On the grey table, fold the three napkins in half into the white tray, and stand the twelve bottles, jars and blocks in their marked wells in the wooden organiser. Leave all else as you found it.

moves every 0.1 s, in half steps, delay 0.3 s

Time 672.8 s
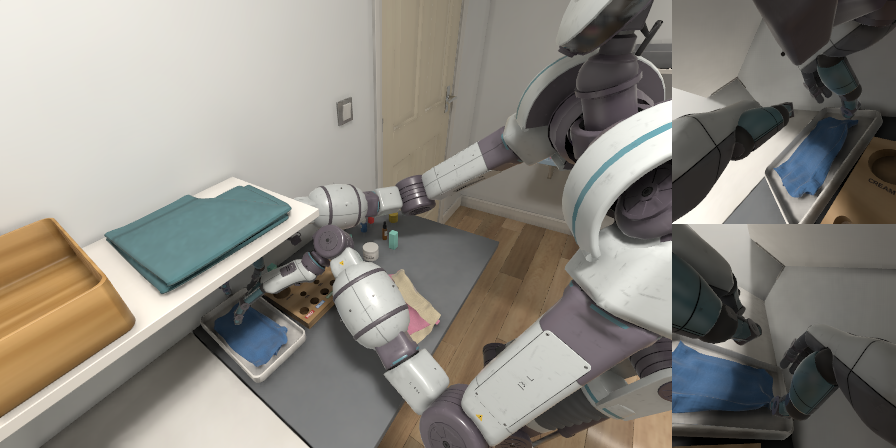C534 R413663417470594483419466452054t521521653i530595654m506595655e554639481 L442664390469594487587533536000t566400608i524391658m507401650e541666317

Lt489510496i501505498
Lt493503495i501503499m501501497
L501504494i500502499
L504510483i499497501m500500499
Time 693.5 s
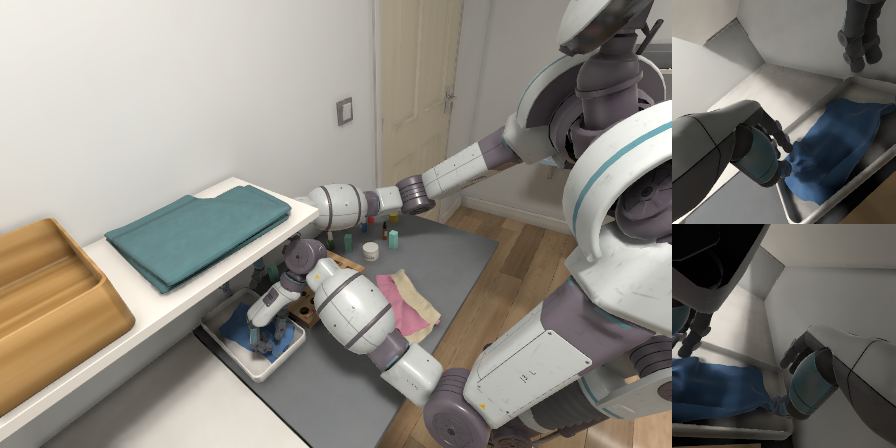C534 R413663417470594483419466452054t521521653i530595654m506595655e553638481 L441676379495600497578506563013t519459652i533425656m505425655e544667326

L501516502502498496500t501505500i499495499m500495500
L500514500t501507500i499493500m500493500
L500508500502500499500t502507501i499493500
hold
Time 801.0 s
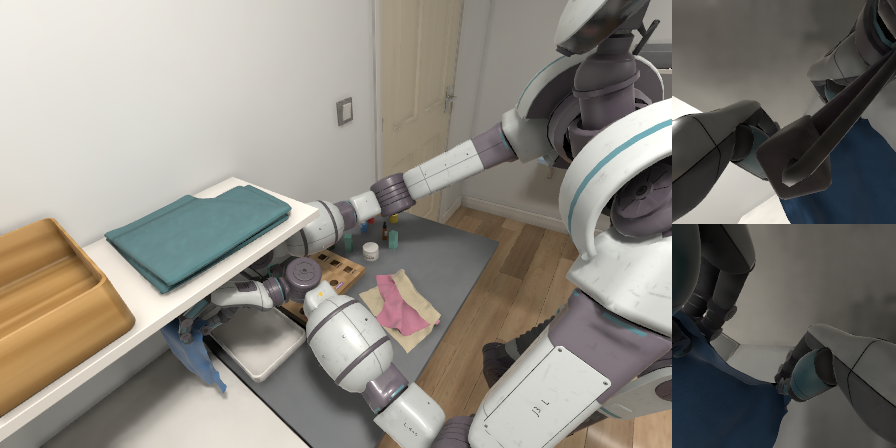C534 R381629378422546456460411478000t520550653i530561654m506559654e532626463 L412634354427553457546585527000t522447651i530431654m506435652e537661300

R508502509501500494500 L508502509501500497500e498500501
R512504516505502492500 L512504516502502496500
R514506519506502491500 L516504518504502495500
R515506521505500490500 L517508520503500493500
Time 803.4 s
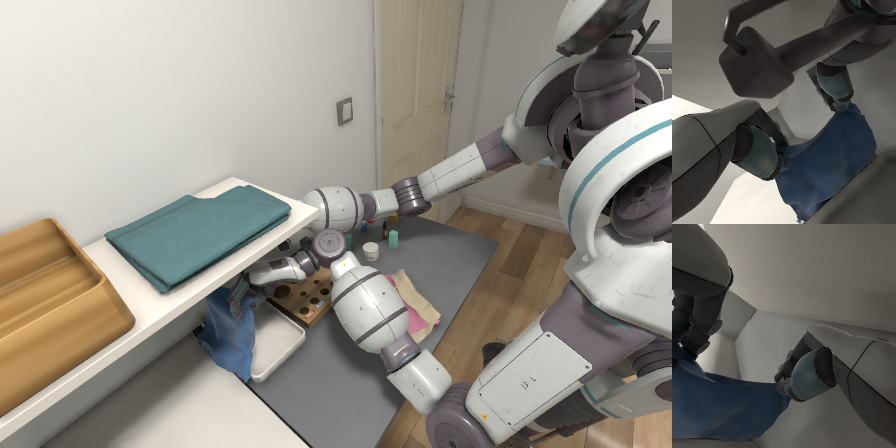C534 R400640403442575469434434465000t520550653i530562655m506559654e549637478 L431645377442575468565566537000t522447651i530431654m506435652e544668319

R501502502 L501500502
hold
hold
hold
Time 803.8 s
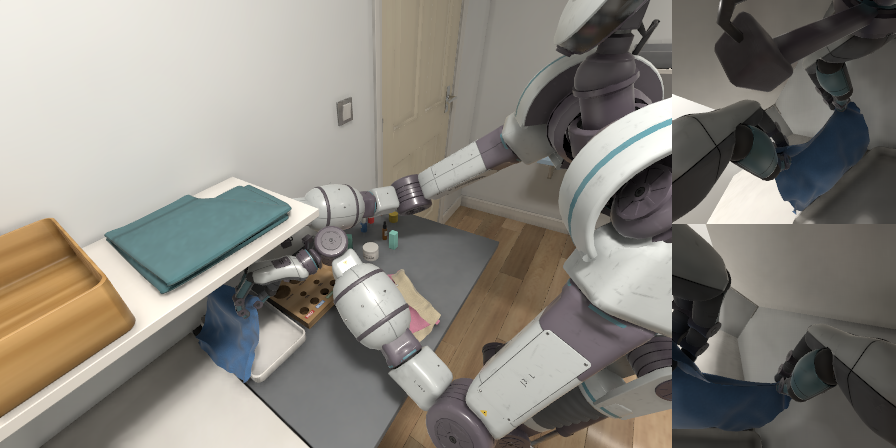C534 R401641404443576469433435463000t520550653i530562655m506559654e550637479 L432647378444576469567564538000t522447651i530431654m506435652e545668320

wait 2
R502504503501500497500 L502504503501500497500
R505508509502500496500 L506508506502500496500
R508512514503500493500 L509512511502500496500
R511514514503500493500e508504505 L511514514503500493500
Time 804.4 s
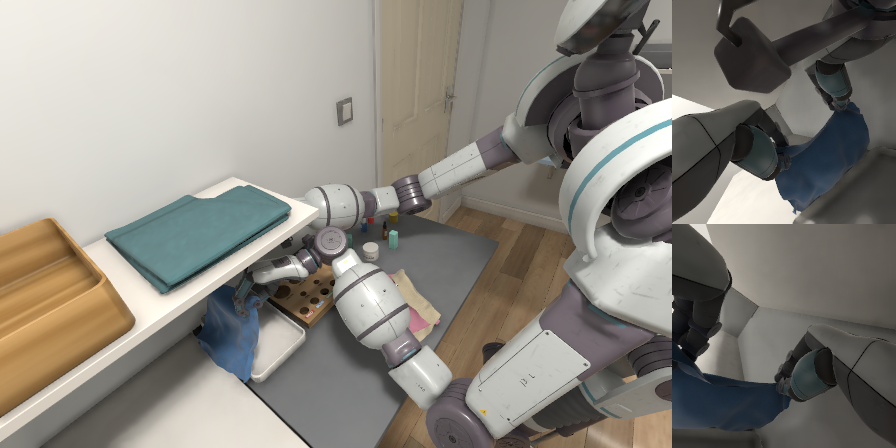C534 R401641404444577469433436463000t520550653i530562655m506559654e550637479 L432647379444577469567564538000t522447651i530431654m506435652e545668321

R512514516503500493500 L512514516505498492500
R514518515505500492500 L512516516505498492500
R513518518505500492500 L512518516504500491500
R515518517504500491500 L513518518504500491500
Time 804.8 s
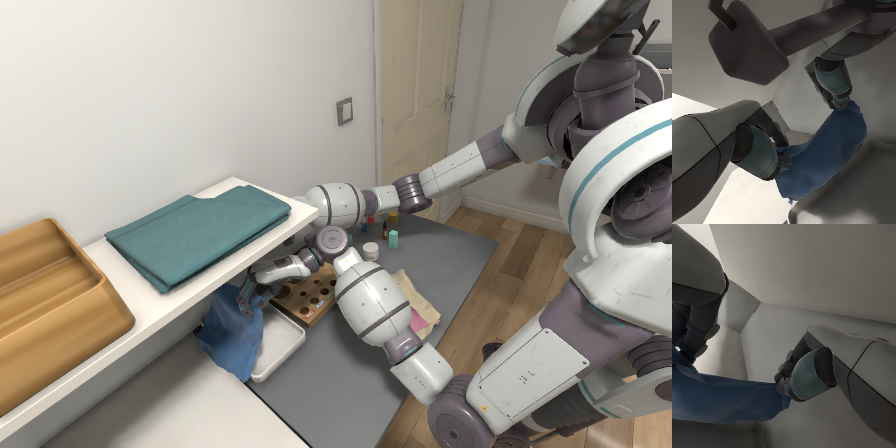C534 R403644407447580471430440462000t520550653i530562655m506559654e551637481 L434650382448580470569560540000t522447651i530431654m506435652e546669324

R513516518504500491500 L513518518505500492500
R513516518504500491500 L515518517503500493500
R513518518505500492500 L514518515505500492500
R515518517505500492500 L512516516504500491500e504502514
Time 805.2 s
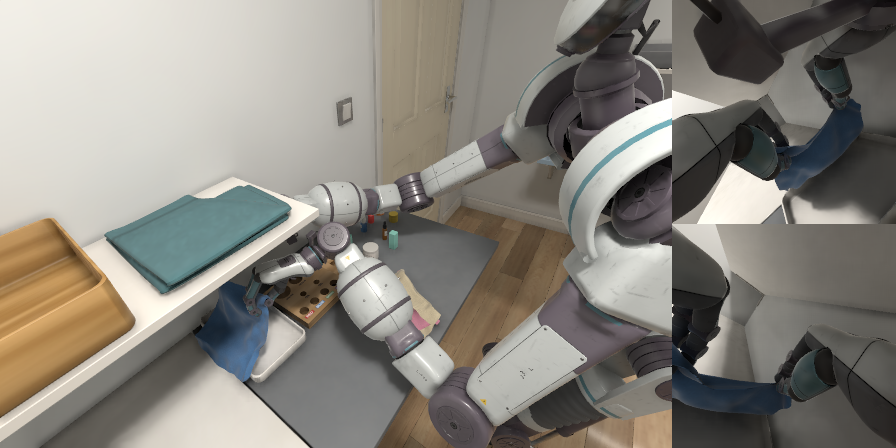C534 R406648411452584474426445460000t520550653i530562655m506560654e553637484 L437654385453584473573555542000t522447651i530431654m506435652e548670328

R515518517505500492500 L512516516504500491500e501500513
R514518519504500491500 L513516518505500492500
R514518519504500491500 L513518518505500492500
R515516517505500492500 L513516518505500492500
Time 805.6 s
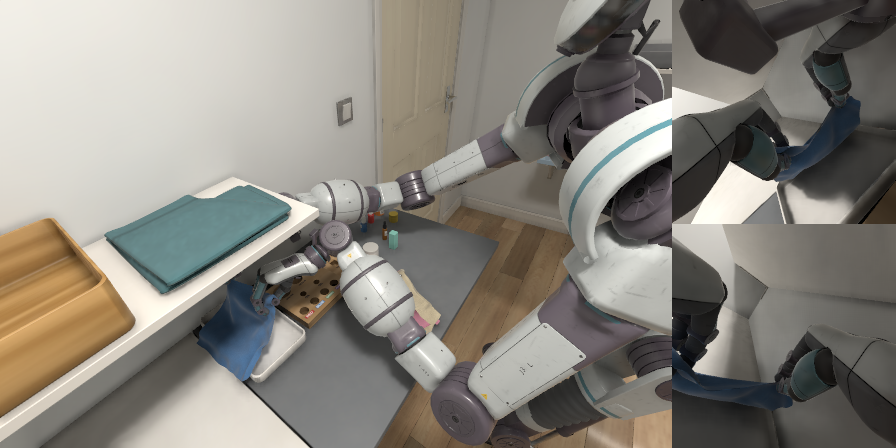C534 R410652415457587476423451459000t520550653i530562655m506560654e554636486 L440657389458587475576549543000t522447651i530431654m506436652e550670331

R514516515505500492500 L512514516503500493500
R513514513505500492500 L510514513503500493500
R509512511 L508512509
R506508506502500496500 L507508507502500496500
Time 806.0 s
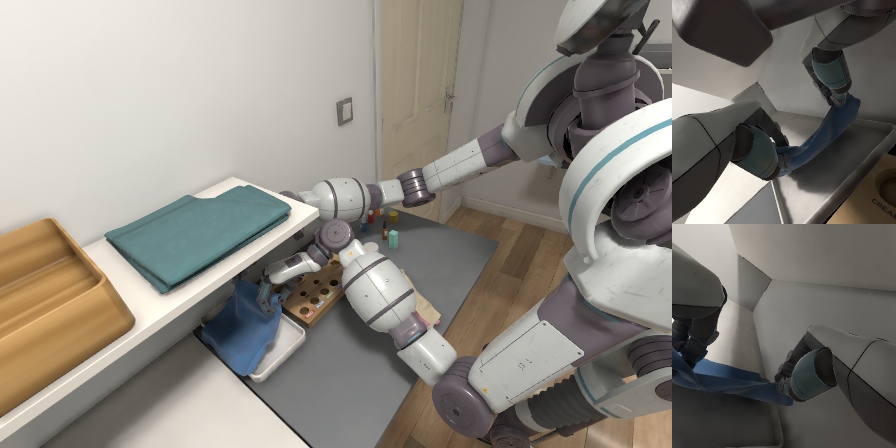C534 R413656419462590479421456457000t520551653i530562655m506560654e556635489 L443661393462590478578544544000t522447651i530431654m506436652e552671334

R504504502
hold
hold
hold
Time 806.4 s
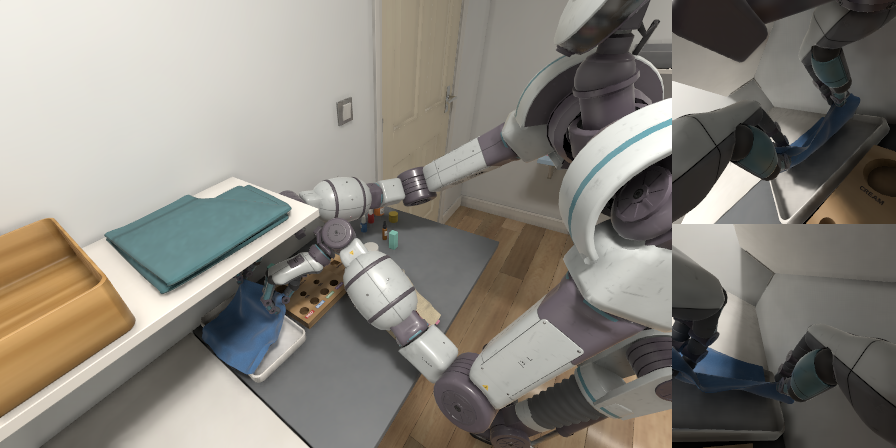C534 R414658420464591481419460457000t520551653i530562655m506560654e556635490 L445663394465591480579541545000t522447651i530431654m506436652e553671336

hold
hold
hold
hold
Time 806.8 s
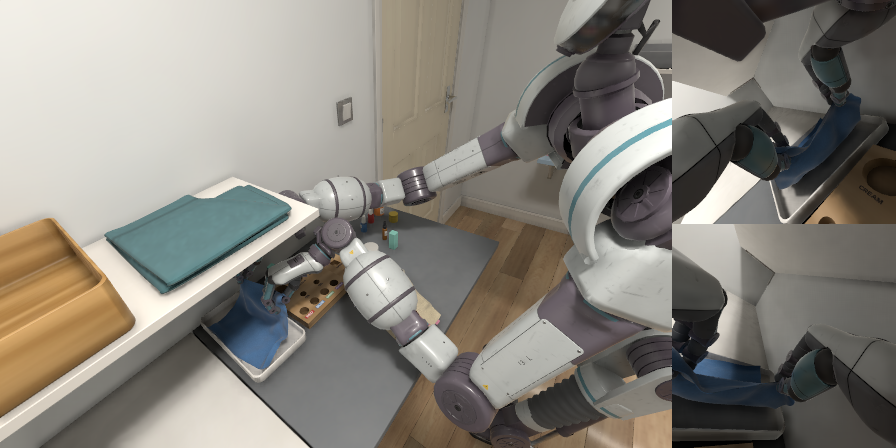C534 R414658420465591481419460457000t520551653i530562655m506560654e556635490 L445663394465591480579541545000t522447651i530431654m506435652e553671336

hold
R504494502 L501496502
R507488503502498499500 L504494502502500499500
R507488503502498496500 L503494501502500496500
R502492499 L502498499502500496500
R494502494502500496500 L497502495504500495500
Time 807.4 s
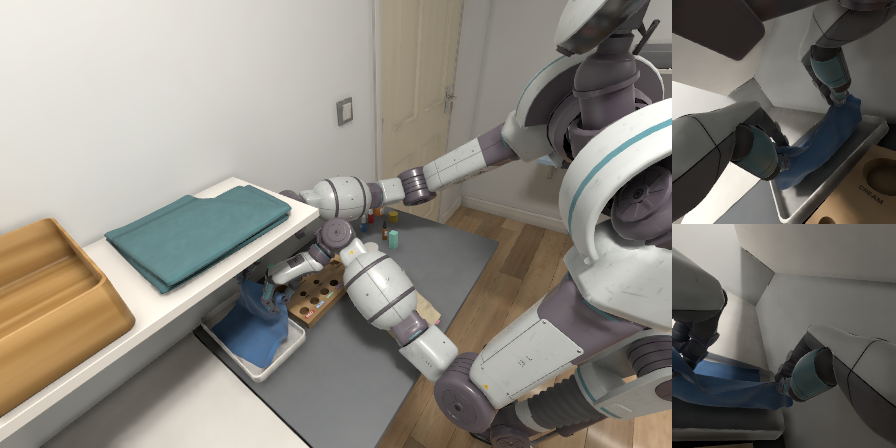C534 R415657421465592481419460457000t520551653i530562655m506560654e557634491 L445662394465591480580541545000t522447651i530431654m506435652e553671336

R490510487504500495500 L493506488504500495500
R486514481503500493500 L488508484503500493500
R483514476503500493500 L486512481503500493500
R480516475504500495500 L486514481501500494500
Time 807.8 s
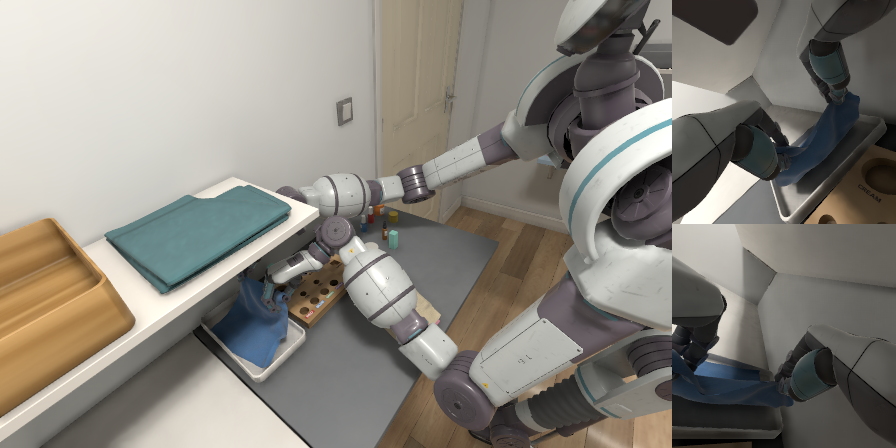C534 R415656420467593482419463455000t520551653i530562655m506560654e554633490 L445662394468593482581537546000t522447651i530431654m506435652e553671337

R481518474504500495500 L486514481502500496500e494498487
R484520477504500495500 L487514482504500495500e493498488
R485514479502500496500 L488512484504500495500
R485516483502500496500 L489512486502500496500
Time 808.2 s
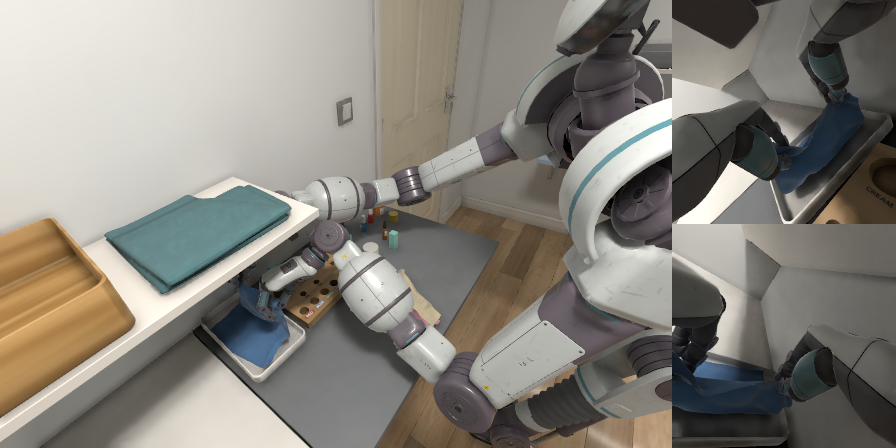C534 R411660415471594484417467454000t520551653i530562655m506560654e549632484 L442665390472594483582533546000t522447651i530431654m506435652e552671335

R485514483502500496500 L489512486502500496500
R487516482502500496500 L489514486502500496500
R487518482504500495500 L489516486502500496500
R486518481504500495500 L489516486502500496500
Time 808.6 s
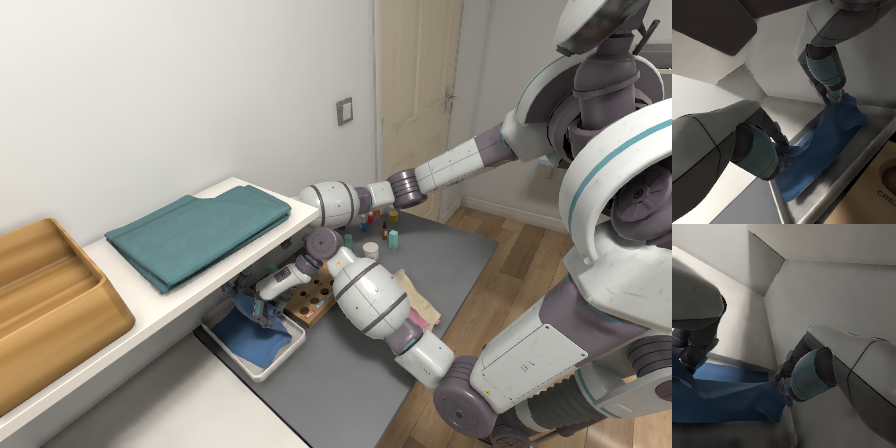C534 R408663411475596486416471454000t520551653i530562655m506560654e545631479 L440668387475596486583529547000t522447651i530431654m506435652e551671333

R487516482502500496500 L489514486502500496500
R487516482502500496500 L490514487502500496500
R487518482502502496500 L490516487504500495500
R485516483502502496500 L489516486503500493500e489496483
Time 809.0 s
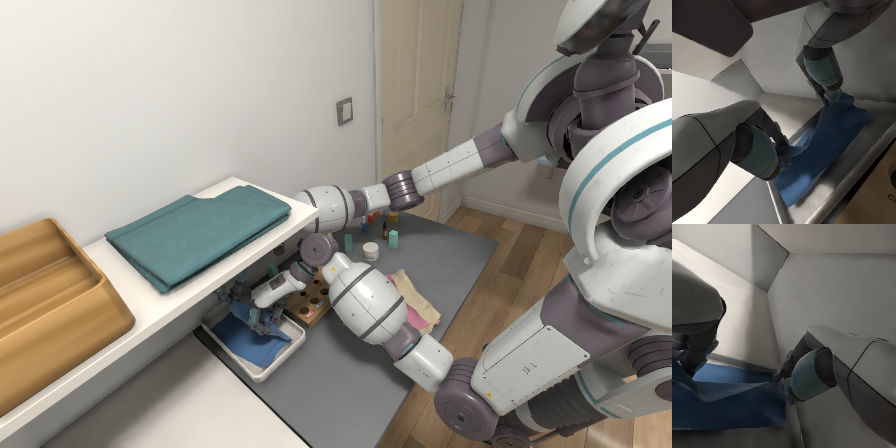C534 R405667407478597488415475453000t520551653i530562655m506560654e541630474 L437671384478597487584526548000t522447651i530431654m506435652e551671332

R487518482502500496500 L491516485e481494474
R485518483504500495500 L489514486502500496500e480492472
R487520482504500495500 L489516486504500495500e481494474
R487516482502500496500 L486512485504500495500e481492474
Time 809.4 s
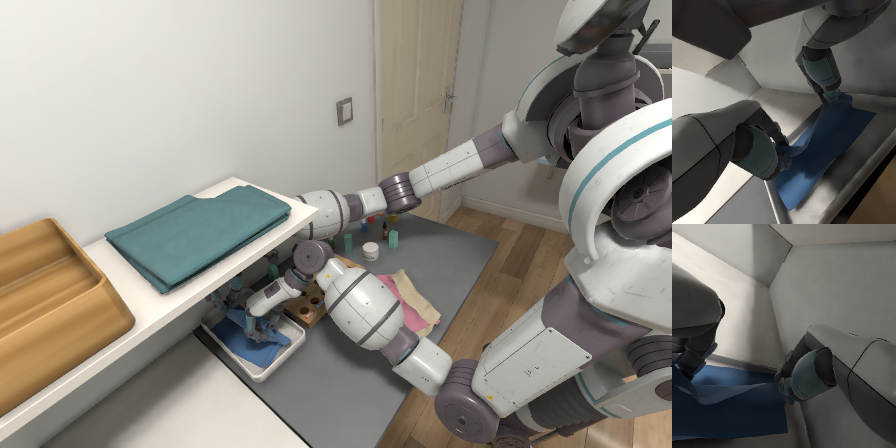C534 R403671404481598489414478453000t520551653i530562655m506560654e537629469 L435674381481598489585522548000t521447651i530431654m506435652e549670329

R488518484502500496500 L489516486503500493500e481492474
R485516483502500496500 L489516486e481490474
R485518483504500495500 L489516486504500495500e484492474
R488518484504500495500 L489514486504500495500e488494481
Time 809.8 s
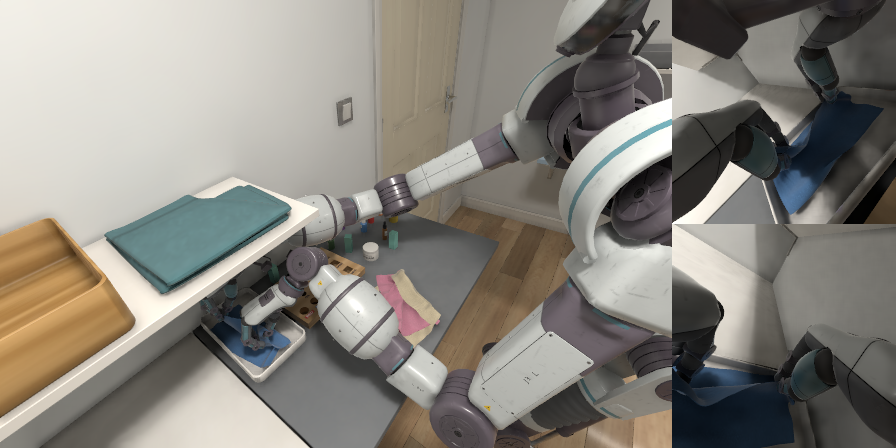C534 R400675400484598491414482453000t520551653i530562655m506560654e534628464 L433678378485598491585518549000t521447651i530431654m506435652e545669323

R489514486502500496500 L490512487502500496500
R492510491502500496500 L492510491502500496500
R494508494 L494506494
L498502497
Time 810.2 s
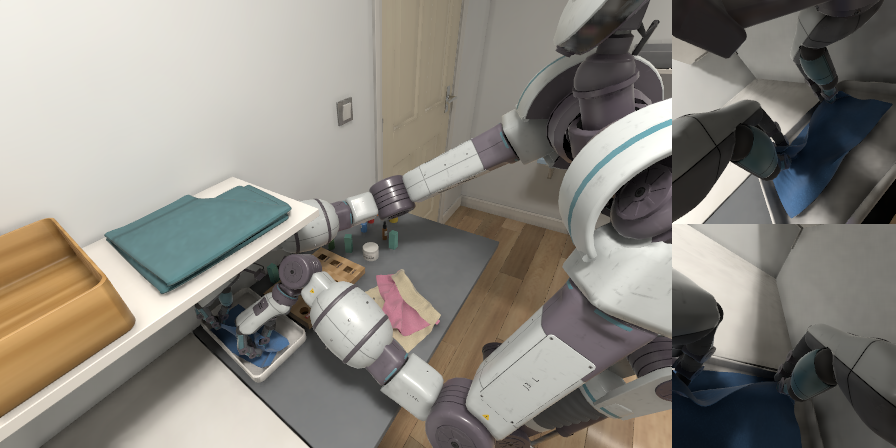C534 R397679397488599493413486452000t520551653i530563655m506560654e530626458 L431681375488599493586514549000t521447651i530431654m506435652e543667319

hold
hold
L500500500
hold
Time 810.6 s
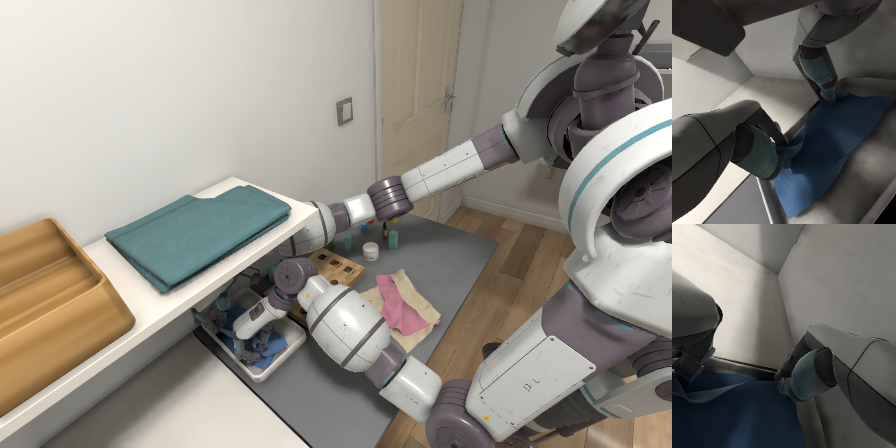C534 R396680396489599494413488452000t520551653i530563655m506560654e529625456 L430682374489599494586512549000t521447651i530431654m506435652e543667319

R499502498
hold
L498502497501500497500
R498500497t502513496i499490496m500497498 L497502495502500496500
R497502495498502501500t502510497i499492497m500498499 L494502494502500496500
R497502495499502503500 L494502494503500493500
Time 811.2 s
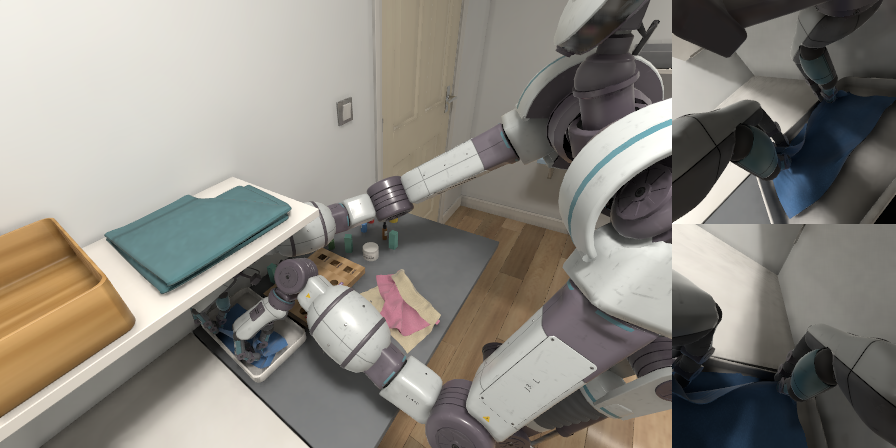C534 R396680395489599494413488452000t520551653i530563655m506560654e529625456 L430682374489599494586512549000t521447651i530431654m506435652e543667319

R497502495498500504500t502506498i499495498m500501499 L493502493t501494498i499508497m500499500
R494500494498500504500t502503499i499498499m500502500 L493500493t500502501i500502500m500496502
R492500495498500504500t501497500i500506500m500507500 L493498493t500511502i500496500m500491502
R492498495497500507500t502500500i500502499m501504500 L491494494t500509502i500498500m500494502
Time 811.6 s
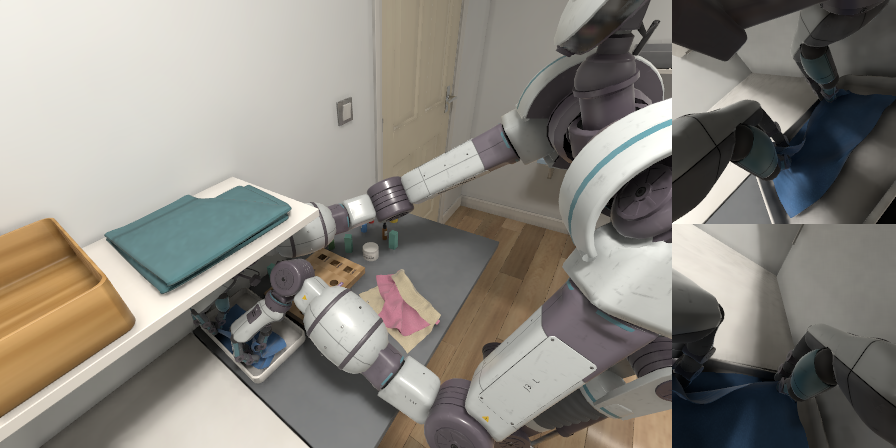C534 R396680395488599494413486453000t520551653i530563655m505560654e529625455 L429683373493600496587508550000t521447651i530431654m506435652e542667319

R493498497497500507500t502497500i500505499m501506500 L491494494t500510502i500494501m500493501
R496498498497500507500t502498500m500503500 L494492494499500503500t500503500i500498500m500498500
R496496498t502494500i500508500m500505500 L494492494t500504500i500495500m500496500
R496496498498500504500t500497500m500502500 L494494494498500504500t501500500i500499500m500499500
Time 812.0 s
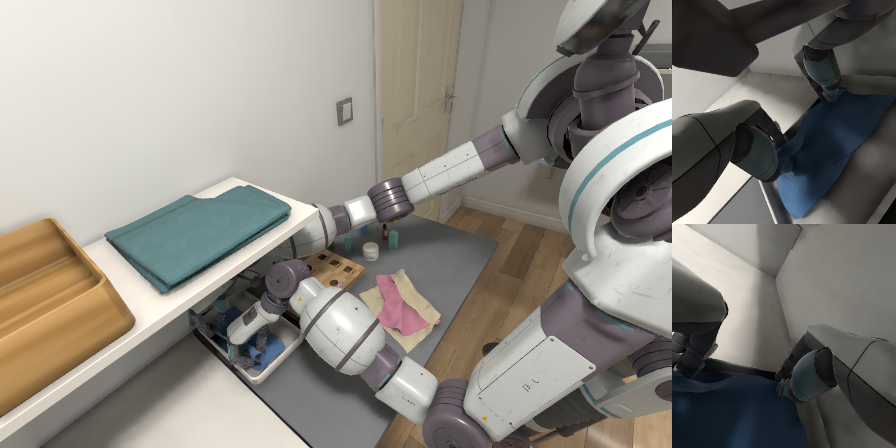C534 R394680394484598491414482453000t520549653i530566654m506566654e530626455 L428682372494600496587507550007t521456653i530428654m506428654e541666319

R495494496497500507500t500496500i500509500m500505500 L494494494498500504500t500503500i500496500m500497500
R496498498497500507500t499498500i500504501m500503500 L494494494498500504500t500502500i500499500
R496496498496500505500t499495500i500503501m500506500 L494494494498500504500t500505500i500495500m500495500
R496494498496500505500t500497500i500500501m500503501 L495492496498500504500t500502500i500499500m500499500
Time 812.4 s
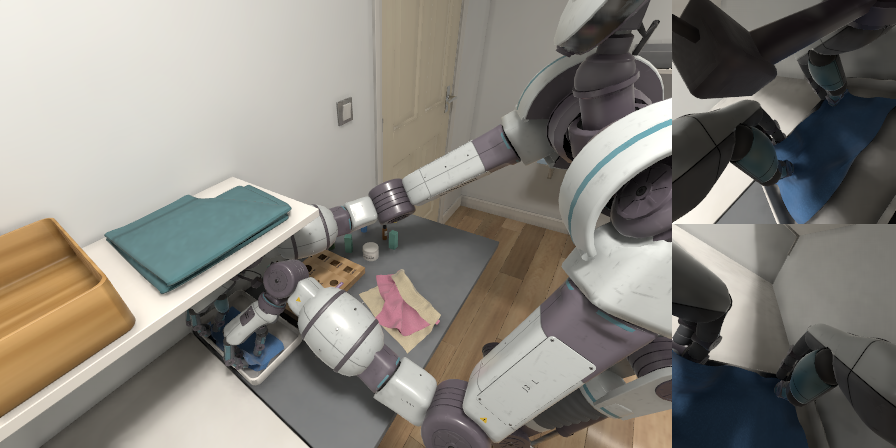C534 R393679393481598489414478453008t522544653i530573654m506571654e530627455 L426680370491600495586510549015t521459653i530424655m506424655e540666318

R498494497497500507500t500494500i500503500m500505500 L495494496498500504500t500504500i500496500m500496500
R498496497499500506500t500498500i500501500m500501500 L494494494498500504500t500501500i500499500m500499500
R498494497498500504500t500496500i500504500m500504500 L494494494498500504500t500503500i500497500m500497500
R499494498498500504500t500499500i500501500m500501500 L495494496498500504500i500499500m500499500
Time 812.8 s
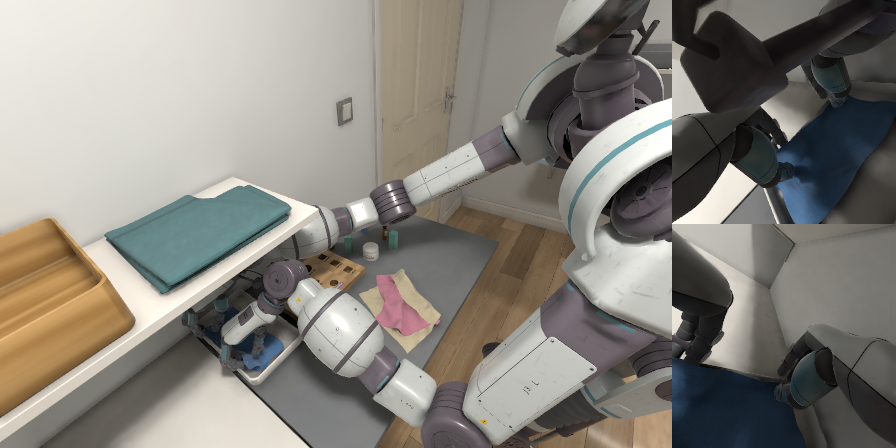C534 R392678392477596487415473454017t521540653i530577655m506577655e531629455 L425679369489599493586513549022t521463653i530421655m506421654e540666317

R499496498498500504500t500495500i500504500m500505500 L498496497498500504500t500503500i500498500m500498500
Re501498506 L498496497
Rt500497500m500503500
hold
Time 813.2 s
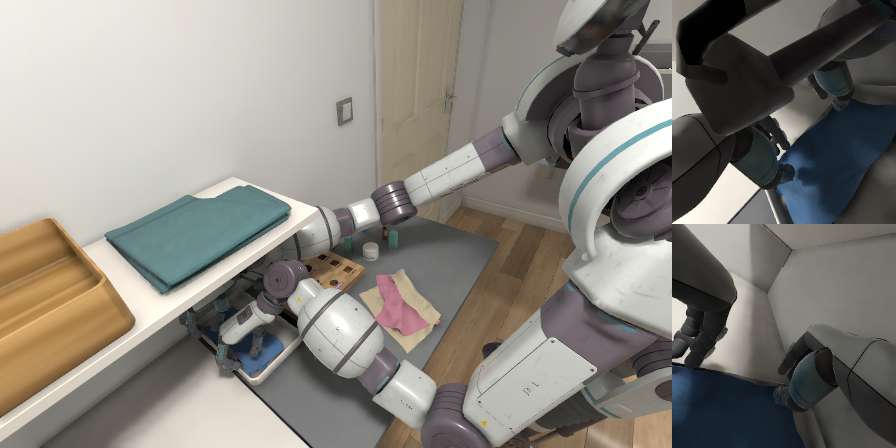C534 R392677392474595486416470454023t521536653i530580655m506580654e532630456 L424678368486599492586516549028t521466653i530418655m506418654e540666316

hold
R501494502499500503500 L501494502498500504500
R502488503497500507500 L503488501497500507500
R504482502494500509500 L503482501495500510500
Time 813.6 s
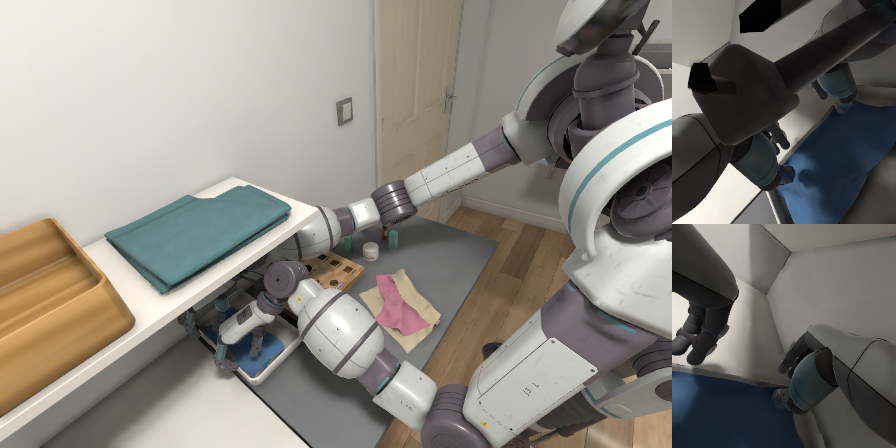C534 R392677391473595485416469454030t521533653i530583655m506583654e532629456 L424677367485599491586517549030t521468653i530417655m506417655e540665316

R504478502495500510500 L506480501492502514500
R506476501493500511500 L506478501491502515500
R506476501493500511500 L506476501492500514500e502498485
R504476502493500511500 L504476502493500516500
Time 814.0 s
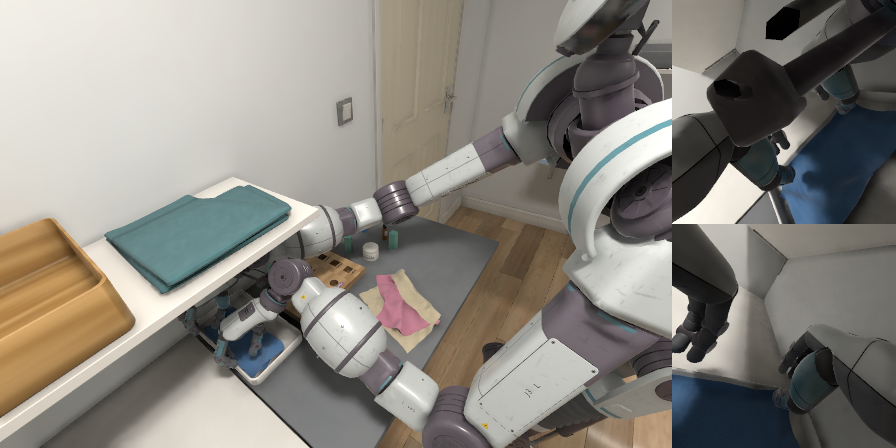C534 R392673392468593482418463455030t521533653i530583655m506583654e534631459 L424674368478597488584525548030t521468653i530417655m506417655e541666314

R504476502493500511500 L503478501492500514500
R506484501494500509500 L503484501493500511500
R503488501497500507500 L503486501495500508500
L501494502498500504500
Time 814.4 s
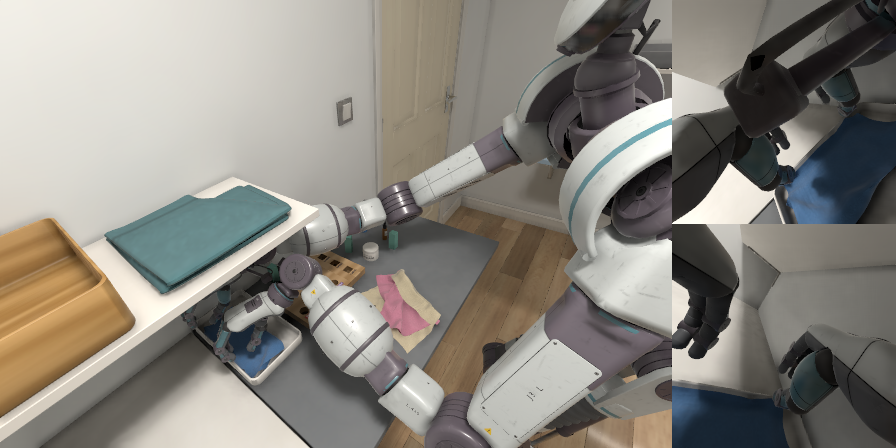C534 R393668392460589478422454457030t521533653i530583655m506583654e538634462 L424669368468593482581537546030t521468653i530417655m506417655e541666312

L500500500
hold
hold
hold
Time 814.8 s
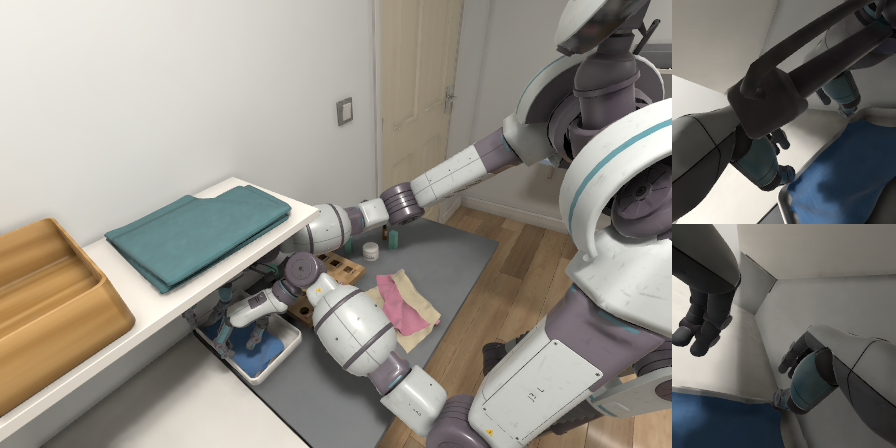C534 R393666392458588477423452458030t521533653i530583655m506583654e539635463 L424667368464591480579541545030t521468653i530417655m506417655e541666311

B493500500
B482500500
R504496500 B469500500
B458500500
B448500500
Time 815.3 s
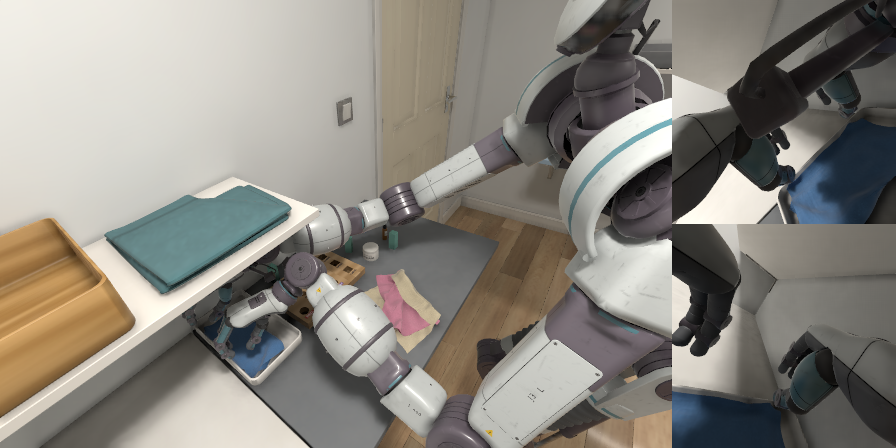C534 R394667392458588477423452458030t521533653i530583655m506583654e542635462 L425668367465591480580541545030t521468653i530417655m506417655e544666310

B440500500
B435500499
B434500499
B435500500
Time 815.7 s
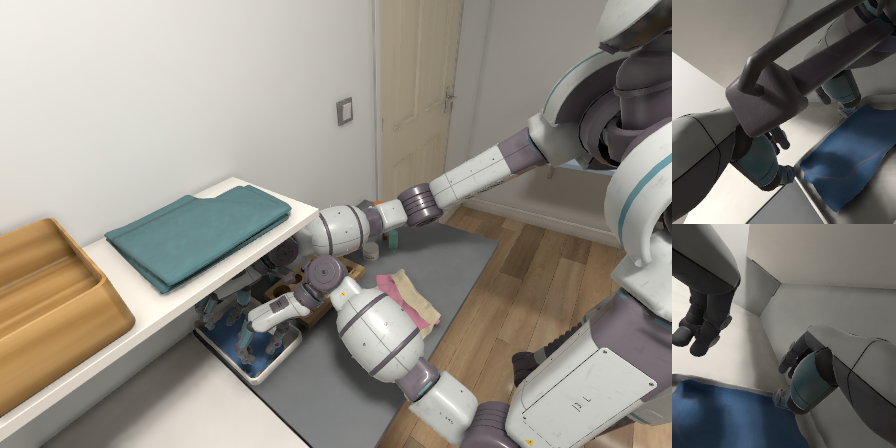C534 R412666387458588477423452458030t521533653i530583655m506583654e562635456 L444667362465591480580541545030t521468653i530417655m506417655e564666304

B438500500
B444500500
B453500500
B463500500
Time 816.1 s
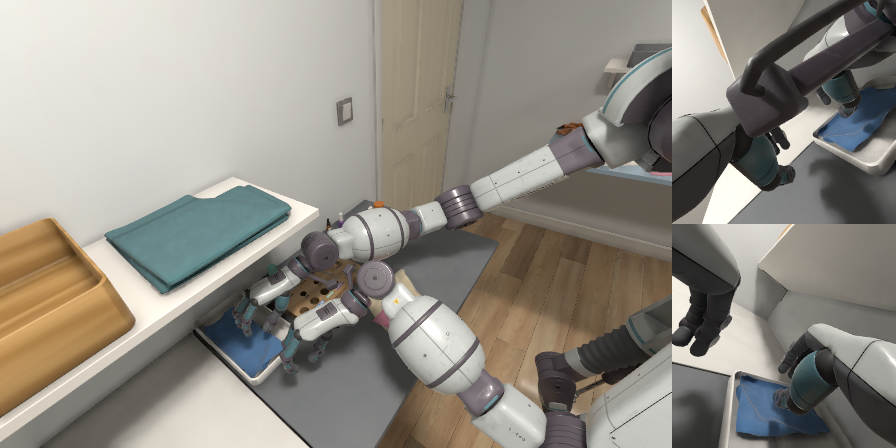C534 R440665379457587477423452458030t521533653i530583655m506583654e589635449 L471667354464591480579541545030t521468653i530417655m506417655e591666297

B475500500
B488500500
hold
hold
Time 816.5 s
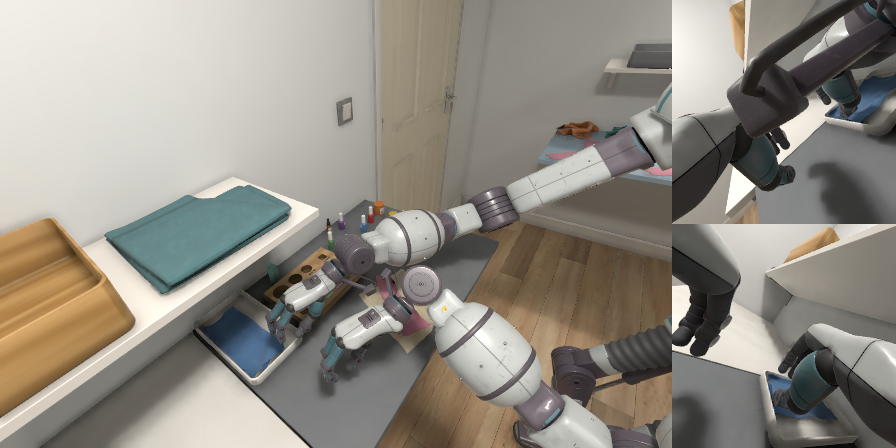C534 R458665374457587477423451458030t521533653i530583655m506583654e605635444 L489666349464591480579541545030t521468653i530417655m506417655e607666292

hold
hold
hold
hold
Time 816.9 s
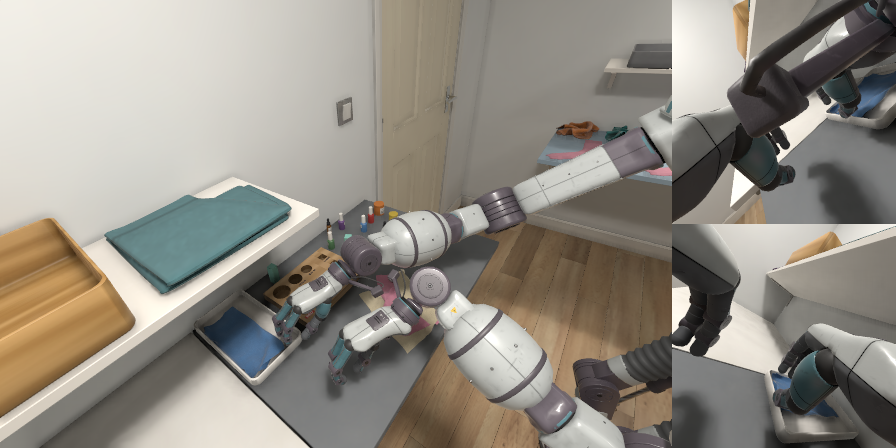C534 R459666373458588477423452458030t521533653i530583655m506583654e605635444 L490667349464591480580541545030t521468653i530417655m506417655e607666292

hold
hold
hold
hold
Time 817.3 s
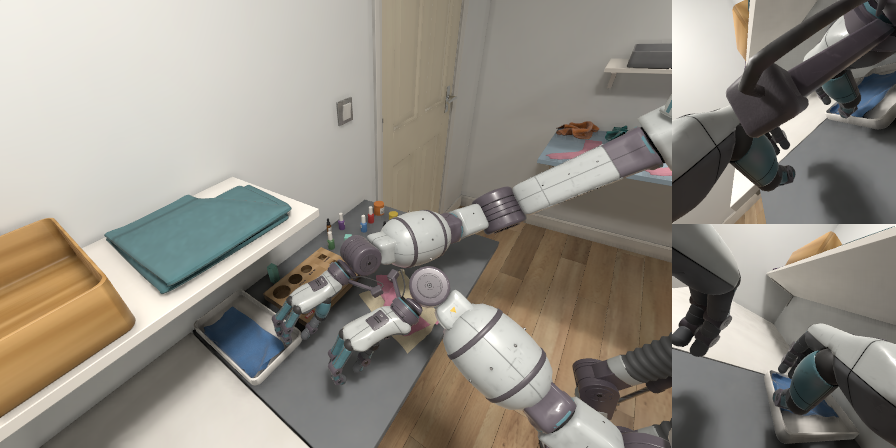C534 R459666373457588477423452458030t521533653i530583655m506583654e605635444 L491667348464591480580541545030t521468653i530417655m506417655e607666292

R509500511502498499500t500501500i500499500m500499500 L507500507501506497500i500499500m500499500
R518500522502496496500t500502500i500498500 L511500514501514494500t500501500i500498500m500498500
R528500534502494496500t500503500 L518500522502520492500
R533500538502492496500t501507499i500496499m500498500 L521498527503524489500
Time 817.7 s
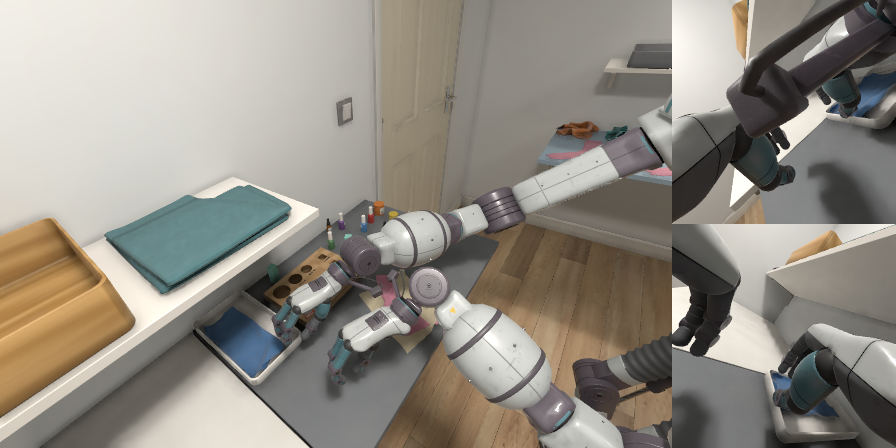C534 R459666373458588477423452458030t521533653i530583655m506583654e606635444 L491667349464591480580541544030t521468653i530417655m506417655e608666292

R537502545503492493500t500502500i500498500m500497500 L526500531503528489500t501502500i500499500m500499500
R538502547504490491500t500501500i500498500m500499500 L527500533503530489500m500499500
R538504547505490492500t500505499i500495499m500498499 L528502534503530486500t500502500i500498500m500498500
R538504547505490492500t500501500i500498500m500497500 L525502536503530486500e495494480
